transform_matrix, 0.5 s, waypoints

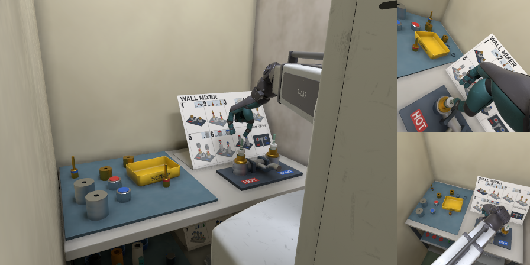R 645 -155 168, 1 1 -100, 88 48 1, 35, tips 15 22 122, 24 72 123, 7 73 123, -9 32 78, -18 32 70. Base. Camera -147 353 433, 88 -39 -28, -40 -92 2
matrix: -0.480 0.877 0.009 0.645 0.877 0.480 0.007 -0.155 0.002 0.011 -1.000 0.168; gripper: 0.035; thumb: 0.015 0.022 0.122; index: 0.024 0.072 0.123; middle: 0.007 0.073 0.123; ring: -0.009 0.032 0.078; little: -0.018 0.032 0.070
base: 0.000 0.000 0.000

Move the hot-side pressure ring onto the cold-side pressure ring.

matrix: -0.479 0.878 0.003 0.639 0.878 0.479 0.002 -0.166 0.001 0.004 -1.000 0.167; gripper: 0.036; thumb: 0.015 0.021 0.123; little: -0.018 0.033 0.070
